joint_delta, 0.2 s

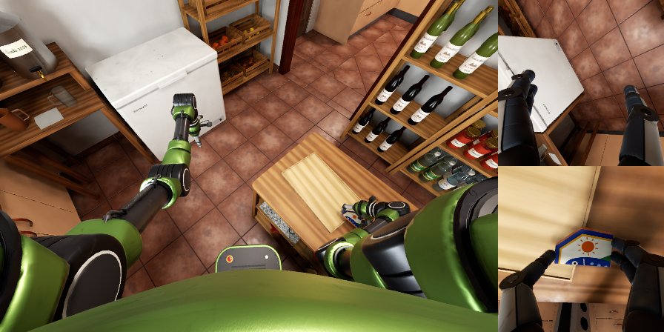R joints 65 2 80 36 -98 66, 287 -519 68, -1 -1 -100, -66 -75 2, 81, tips 0 -47 145, 12 51 146, -12 51 147. L joints 0 37 56 0 -104 0, 726 220 224, 48 0 -88, -88 0 -48, 126, tips 0 75 145, 12 -74 147, -12 -74 147. Torso joints 791. Base. Camera 98 -4 997, 47 -2 -88, -5 -100 0

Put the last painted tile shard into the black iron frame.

R602529476463456433485t500513499i500488500m500489500 B500500500
